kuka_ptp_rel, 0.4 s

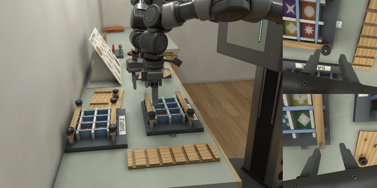R joints 106 22 -117 100 -67 11 -94, 530 -187 866, 0 0 -100, 99 -16 0, 43. L joints 107 1 -115 75 -71 23 138, 580 52 901, -1 1 -100, 43 90 0, 42. Torso joints 660. Base. Camera 982 857 1304, -37 -85 -39, -91 41 -4

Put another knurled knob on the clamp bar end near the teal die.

R: PTP_REL {A1 1.55, A2 9.01, A3 -6.58, A4 -7.87, A5 1.61, A6 3.00, A7 -18.30}
L: PTP_REL {A1 -4.85, A2 -2.48, A3 -1.50, A4 -4.80, A5 2.10, A6 -2.14, A7 -0.37}
